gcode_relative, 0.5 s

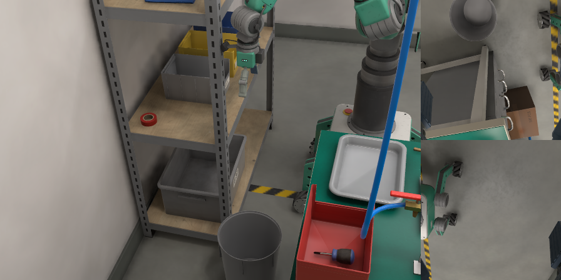R 418 -391 293, 0 0 -100, 0 -100 0, 116. L 380 519 271, 0 0 -100, 0 -100 0, 116. Base. Camera -5 1826 1177, 29 -72 -64, -94 -33 -6

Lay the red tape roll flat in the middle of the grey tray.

T1 G91 G1 X-0.3 Y-0.4 Z-46.0
T2 G91 G1 X0.4 Y0.6 Z-46.0
